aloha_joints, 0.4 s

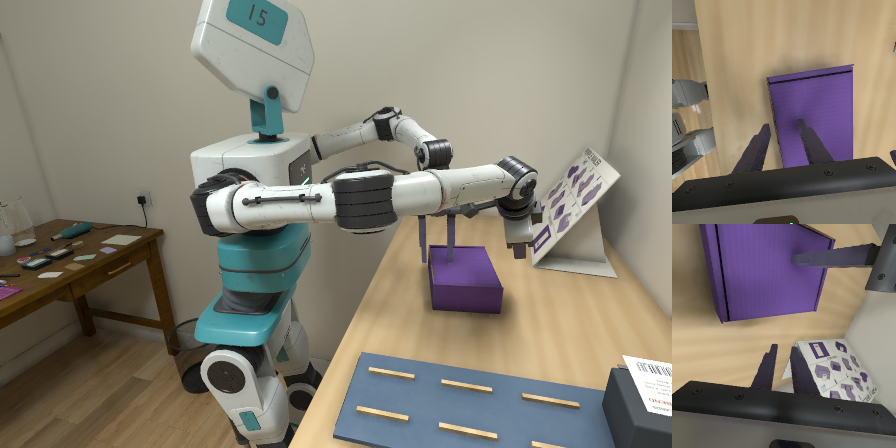R joints 101 26 -103 67 -58 51 40, 647 -32 128, 28 58 -77, 3 79 61, 24. L joints 107 13 -104 88 -76 80 -19, 474 18 75, 6 0 -100, 100 -1 6, 51. Torso joints 391. Base. Camera 383 -880 498, -17 92 -35, 99 16 -4
[1.871, 0.232, -1.808, 1.532, -1.328, 1.405, -0.333, 0.40, 1.769, 0.453, -1.792, 1.174, -1.007, 0.895, 0.691, 0.19, 0.391, 0.000, 0.000, 0.000]

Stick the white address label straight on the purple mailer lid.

[1.903, 0.218, -1.770, 1.461, -1.279, 1.461, -0.391, 0.35, 1.702, 0.654, -1.752, 1.341, -0.960, 0.636, 0.717, 0.19, 0.389, 0.000, 0.000, 0.000]
